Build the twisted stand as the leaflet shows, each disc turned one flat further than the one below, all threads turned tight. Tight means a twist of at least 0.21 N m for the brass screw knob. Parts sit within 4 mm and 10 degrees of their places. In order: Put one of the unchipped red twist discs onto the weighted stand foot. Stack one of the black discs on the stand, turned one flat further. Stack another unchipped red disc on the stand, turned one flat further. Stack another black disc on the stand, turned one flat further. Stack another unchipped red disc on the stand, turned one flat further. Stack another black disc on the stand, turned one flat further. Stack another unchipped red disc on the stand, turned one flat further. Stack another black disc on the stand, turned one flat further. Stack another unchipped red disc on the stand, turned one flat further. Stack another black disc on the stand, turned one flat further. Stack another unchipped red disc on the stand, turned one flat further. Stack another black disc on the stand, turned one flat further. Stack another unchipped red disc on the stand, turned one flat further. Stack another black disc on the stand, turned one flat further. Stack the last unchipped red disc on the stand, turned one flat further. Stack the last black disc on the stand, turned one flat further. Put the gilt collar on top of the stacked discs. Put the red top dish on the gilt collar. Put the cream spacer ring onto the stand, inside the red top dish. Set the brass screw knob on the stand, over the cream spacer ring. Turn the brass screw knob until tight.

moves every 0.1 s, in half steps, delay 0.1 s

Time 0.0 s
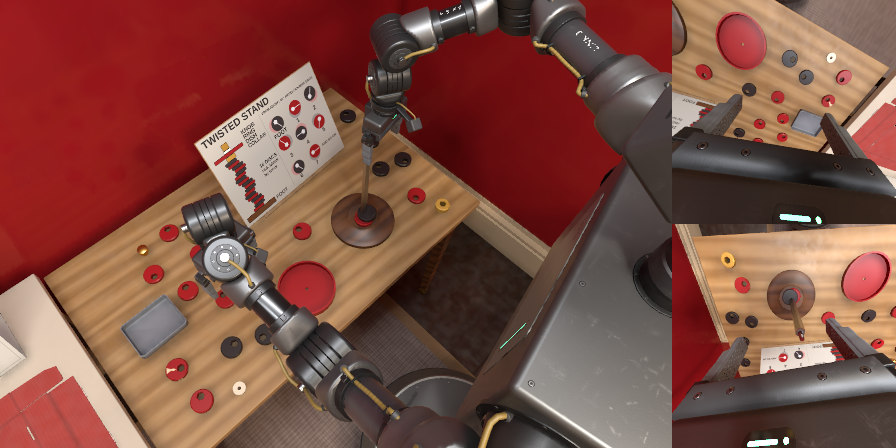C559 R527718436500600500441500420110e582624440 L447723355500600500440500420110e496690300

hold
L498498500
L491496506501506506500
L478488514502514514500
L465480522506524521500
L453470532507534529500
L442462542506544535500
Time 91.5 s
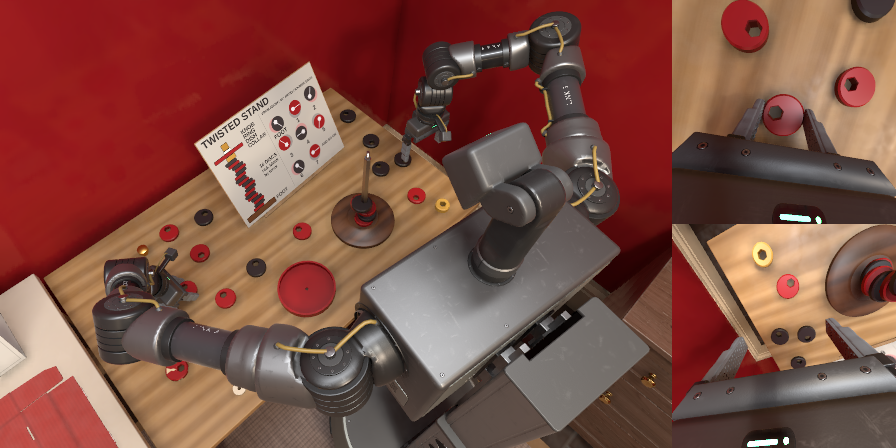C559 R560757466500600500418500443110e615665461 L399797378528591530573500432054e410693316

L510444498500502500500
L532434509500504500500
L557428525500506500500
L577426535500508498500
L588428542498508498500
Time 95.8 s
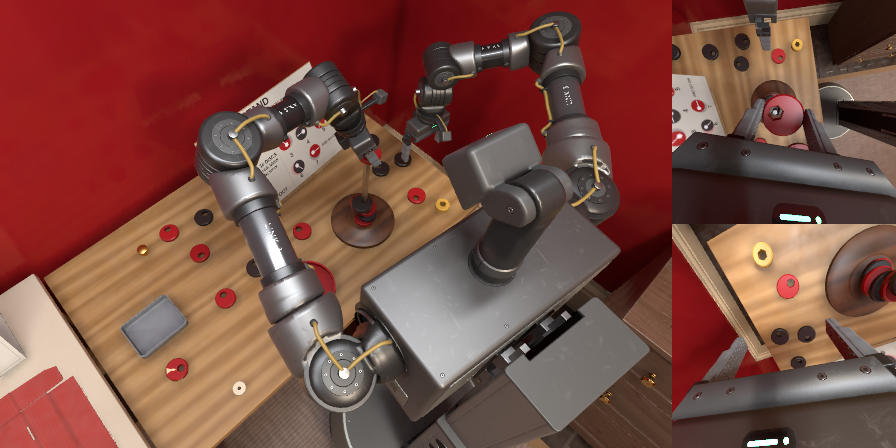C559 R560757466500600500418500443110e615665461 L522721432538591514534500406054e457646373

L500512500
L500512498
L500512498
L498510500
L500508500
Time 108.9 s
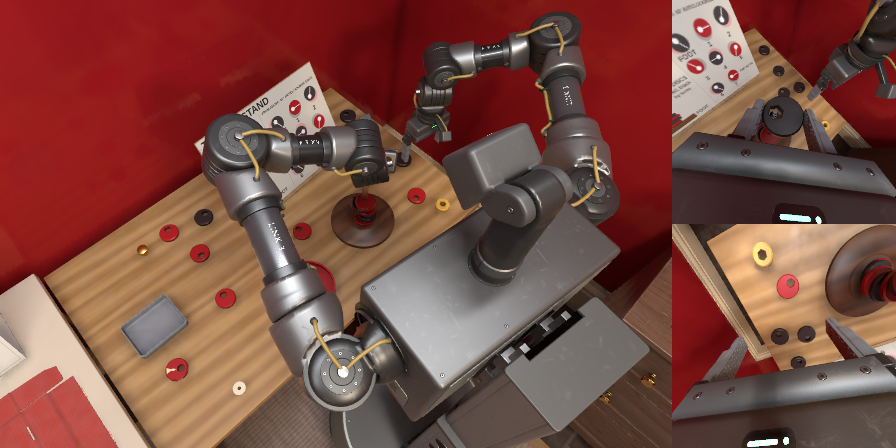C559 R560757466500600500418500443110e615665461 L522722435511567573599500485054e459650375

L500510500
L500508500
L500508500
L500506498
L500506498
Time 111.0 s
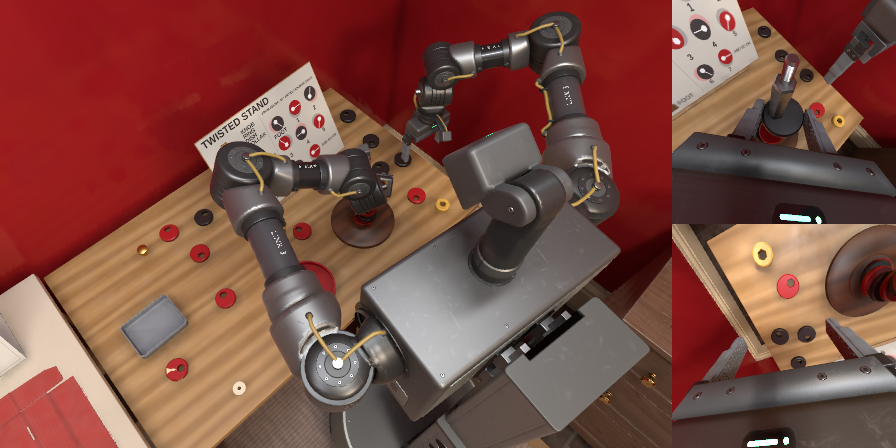C559 R560757466500600500418500443110e615665461 L522751435511567573599500485054e457676377

L500576498e495560495
L500560498e499544496
L500540498
L500524498500500500522
L500512498
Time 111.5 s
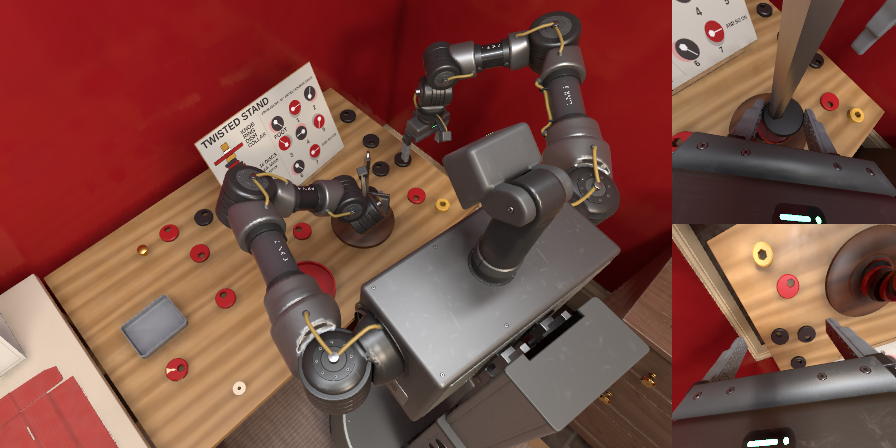C559 R560757466500600500418500443110e615665461 L522767435511567574599500485054e457686376

hold
hold
hold
hold
L499492492
L495484483
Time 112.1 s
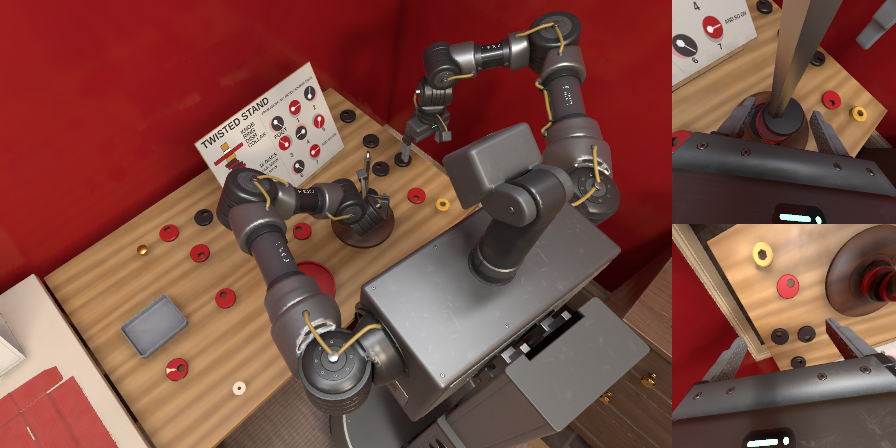C559 R560757466500600500418500443110e615665461 L522767435511567573599500485076e457687376

L489478473500502500500
L480478465498504500500
L455484451496512501500
L429492439492520501500
L407502433490526502500
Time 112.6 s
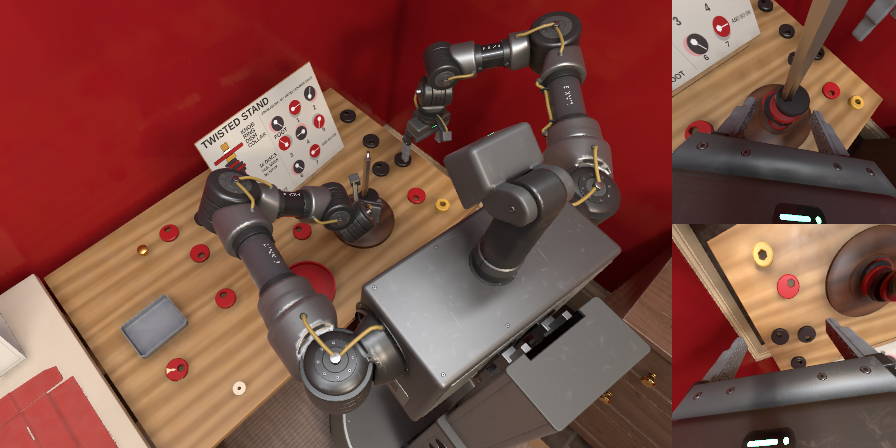C559 R560757466500600500418500443110e615665461 L514763424516569570597501477076e444681369

L399506432488532502500e378488393
L397512433489536504500e386500380
L395514433487540504500e402492379
L395516433487542506500e418494380
L393516433487542508500
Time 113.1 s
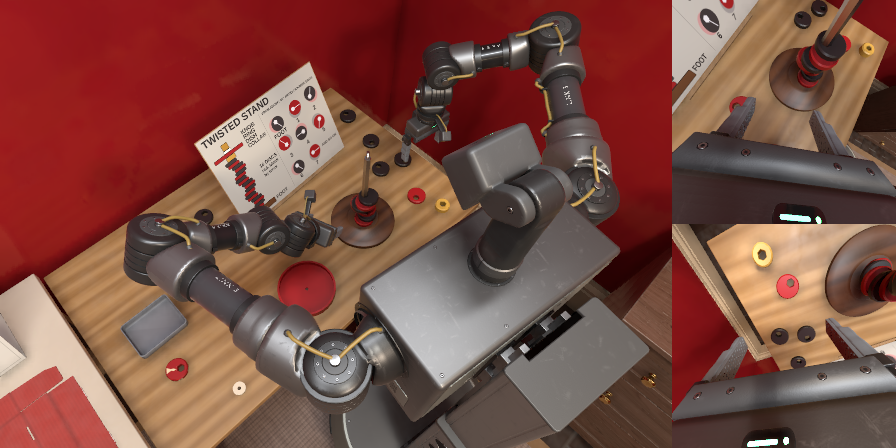C559 R560757466500600500418500443110e615665461 L488766407533577555585500448076e418679340

L393520435487542508500e454488409
Re502502500 L393520435488542510500e466488423
L394522437488542512500e475492437
L390522438488542512500e481494448
L390524440490540512500
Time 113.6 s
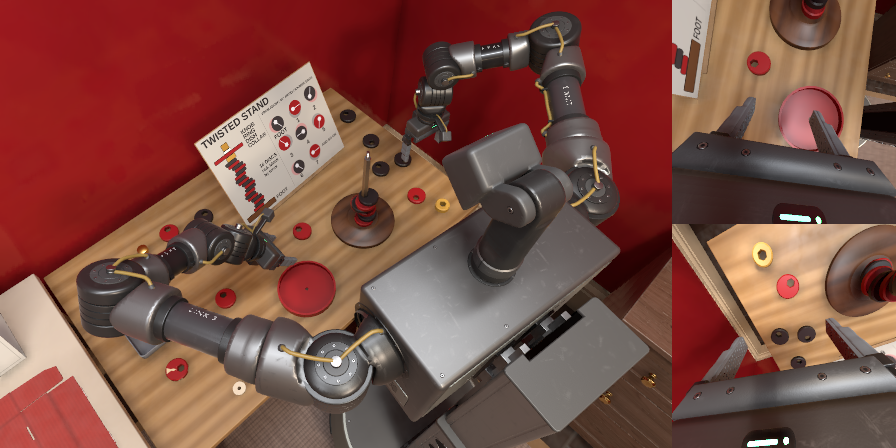C559 R560757466500600500418500443110e615665461 L460771390542585532560501420076e409676320

L390526440492536512500e488500468
L388528440492534514500e494500475
L391530442492532512500e498498488
L404532450494526511500e502496498
L422536461495520509500e501502508
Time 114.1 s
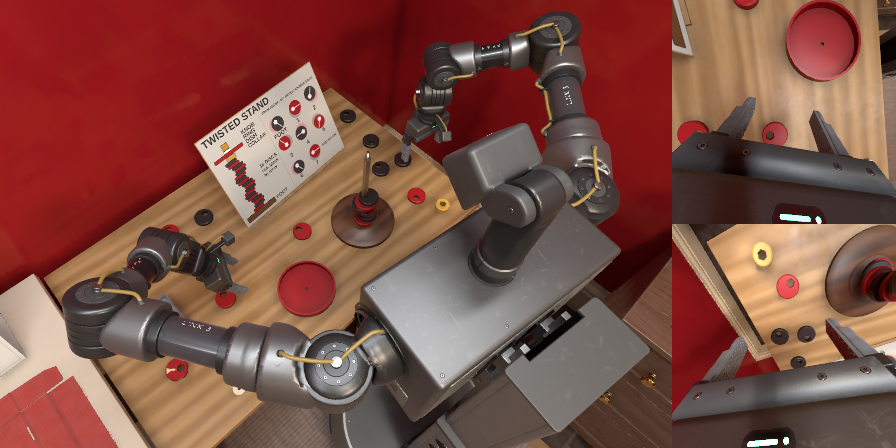C559 R560757466500600500418500443110e615665461 L433778375541590515535500406076e408676315

L449534476497514507500
L474530488
L491524495500502502500
L498518498
L500510500
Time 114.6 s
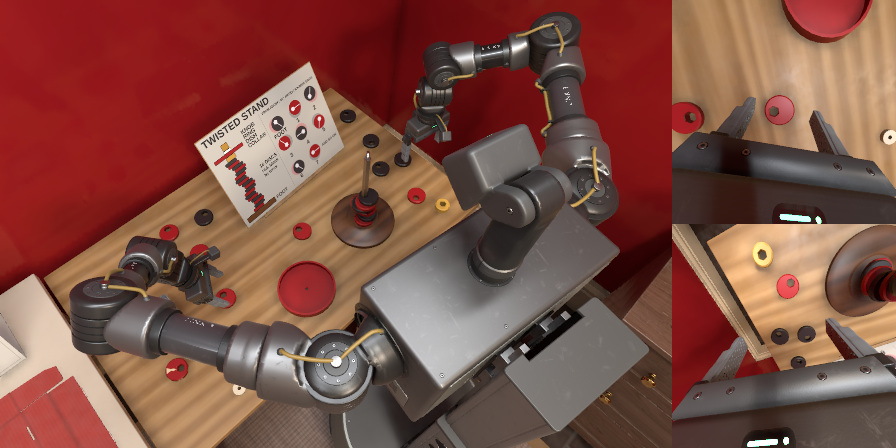C559 R560757466500600500418500443110e615665461 L426785372539591512529500404076e408678316

hold
hold
hold
L500508500
L500518502
L500536502
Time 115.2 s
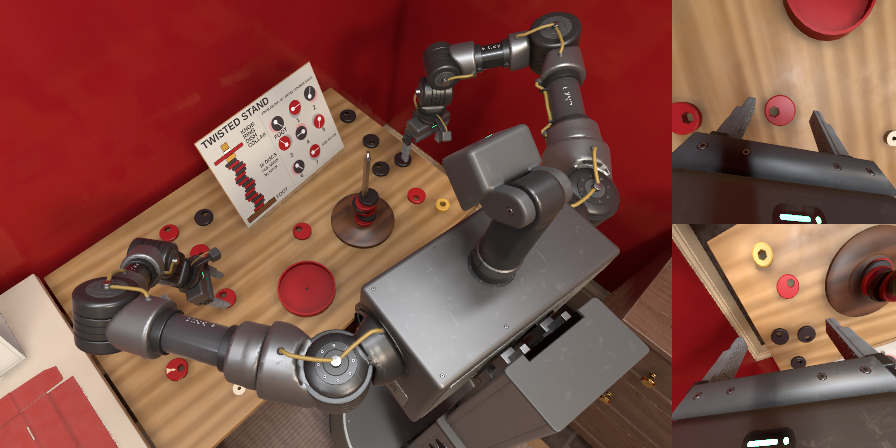C559 R560757466500600500418500443110e615665461 L426788372539591512529500404076e409680317

L501548504
L500550502
L500542500
L500530498
L500518500
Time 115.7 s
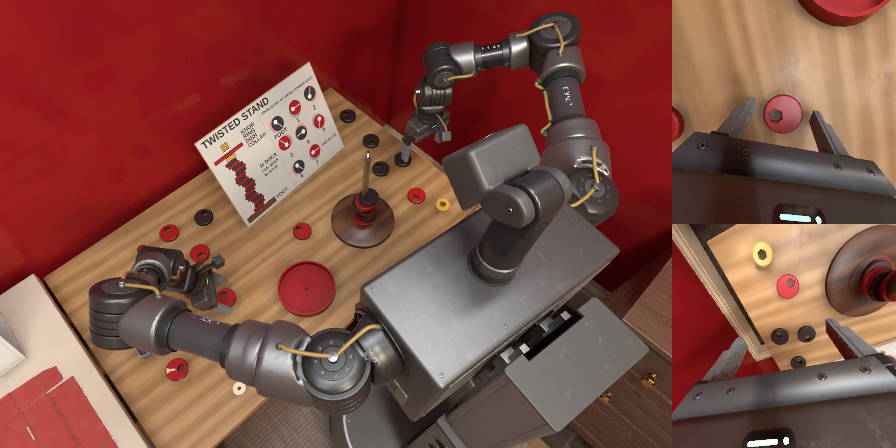C559 R560757466500600500418500443110e615665461 L426798372539591512529500404076e411688321

hold
L500502500
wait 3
L500500500500500500460
L500500500500500500460
L500500500500500500460
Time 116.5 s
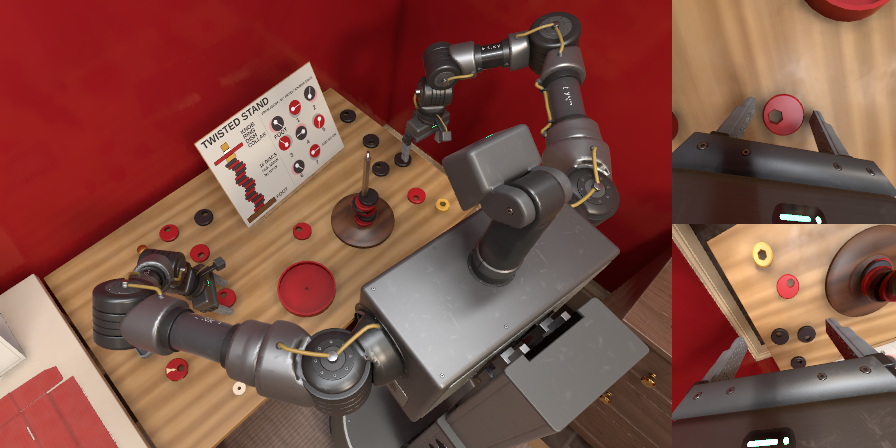C559 R560757466500600500418500443110e615665461 L426799372539591512529500404076e411689321

L500500500500500500460
L500500500500500500460
L500500500500500500490
L500498500500500500490
L498490498500500500490
L493480497
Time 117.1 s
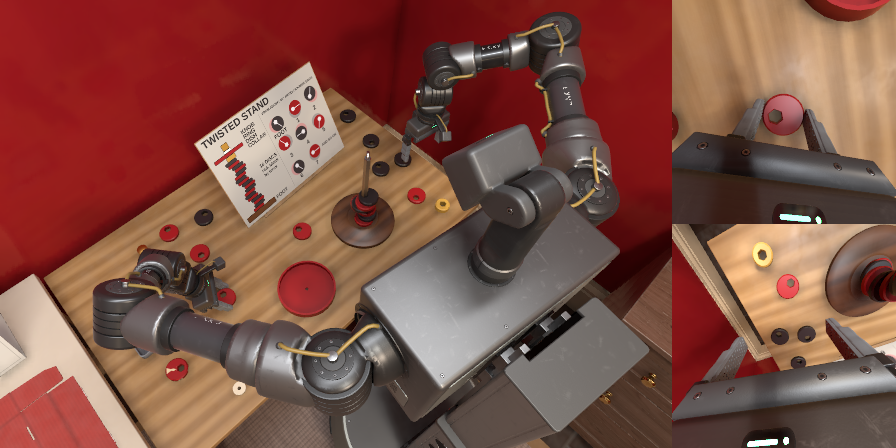C559 R560757466500600500418500443110e615665461 L426799372539591512529500404054e411688321

L494466499
L499452504500498500500
L519432517500494500500
L540418532500488500500
L558410541500484500500
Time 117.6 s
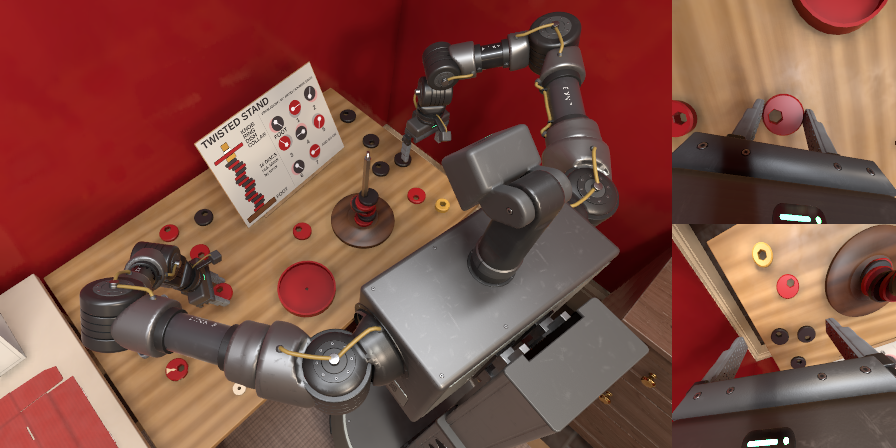C559 R560757466500600500418500443110e615665461 L427787374538591513532500405054e409679317

L567408545500480500500
L571408549500478498500
L574410550500476498500e505454515
L575412548500472498500e510454523
L578414550500470500500
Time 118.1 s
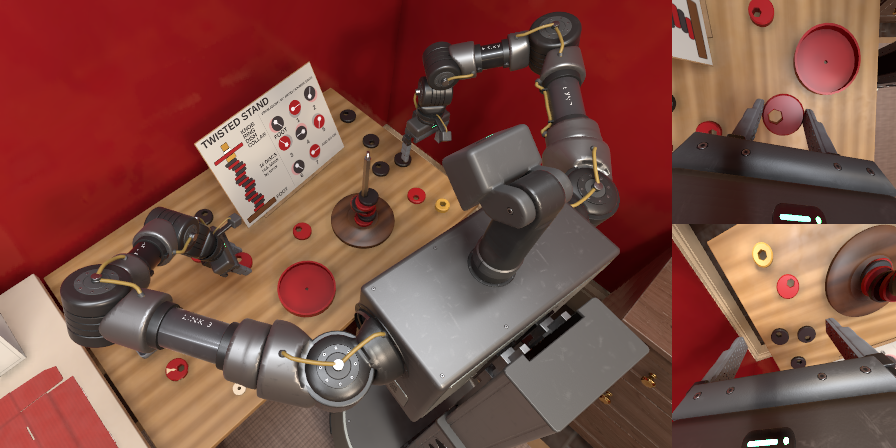C559 R560757466500600500418500443110e615665461 L445764386535591520550500413054e409667319

L579414547500468500500
L579412547500464500500
L579414547500462498500
L581416547500460498500
L583420545500456500500e546438567
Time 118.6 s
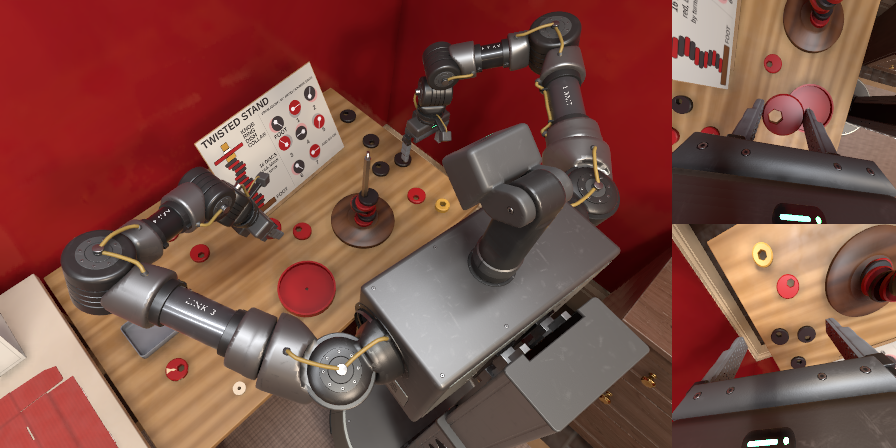C559 R560757466500600500418500443110e615665461 L465742399527591530574500433054e415656330

L585422544500454500500e557430573
L585426548500452500500e570428579
L588430552500452500500e586430585
L588438554500450500500e602434588
L589444558500448500500e616438585
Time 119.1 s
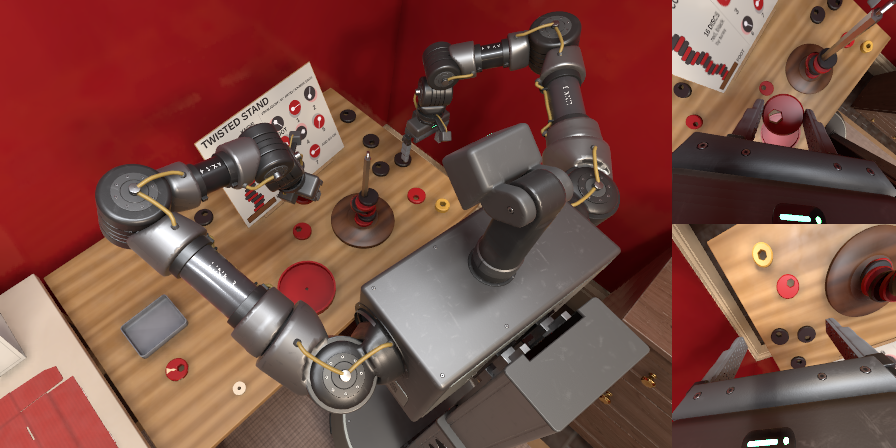C559 R560757466500600500418500443110e615665461 L489721413511591539596500473054e434638351

L592454563500446500500e628448583
L593462567502446500500e640460579
L593472569502448500500e644474572
L589484570502452500500e643490563
L578498562500460500500
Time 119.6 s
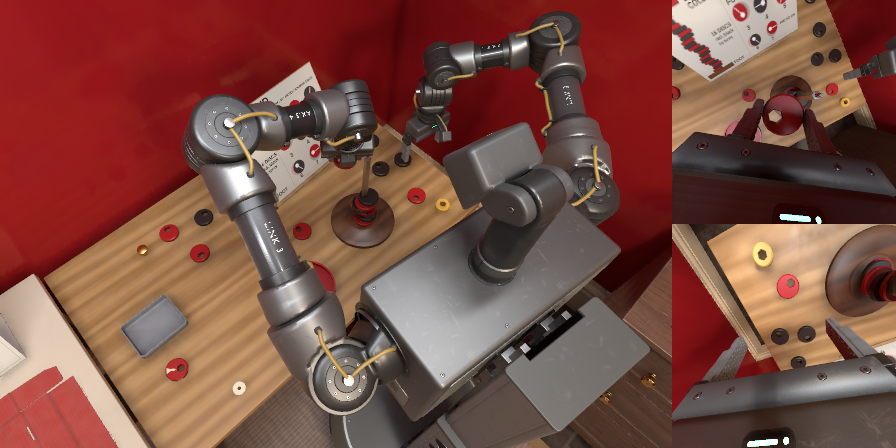C559 R560757466500600500418500443110e615665461 L510713428494591540599500515054e469629371

L559508547500468500500
L535516528502480500500
L517522513502488500500
L503522504
L498518500
